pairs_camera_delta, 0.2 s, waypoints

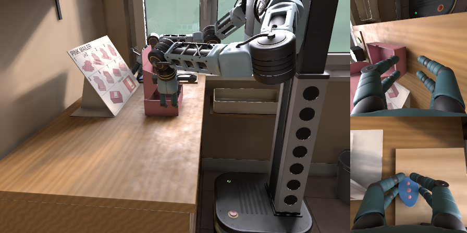R -219 -232 1506, -47 77 43, 13 -42 90, 8, tips 19 -14 128, 19 10 127, -19 30 131, -19 -30 131. L -13 -63 941, 9 50 86, -9 86 -50, 36, tips 19 26 131, 19 -26 131, -19 -26 131, -19 25 131. Base. Camera 1181, -3 -91 -41

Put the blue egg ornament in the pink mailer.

R: position x=+0 y=+1 z=+1 rotation rx=+0.0 ry=+0.1 rz=-0.1 grip=+20 thumb thumb_x=+0 thumb_y=-8 thumb_z=+2 index index_x=+0 index_y=+13 index_z=+4 middle middle_x=+0 middle_y=-10 middle_z=+0 ring ring_x=+0 ring_y=+11 ring_z=+0 | L: position x=+0 y=+0 z=+0 grip=-1 index index_x=+0 index_y=+0 index_z=+0 middle middle_x=+0 middle_y=-1 middle_z=+0 ring ring_x=+0 ring_y=+0 ring_z=+0 | base forward=+0 left=+0 turn_left=+0.0
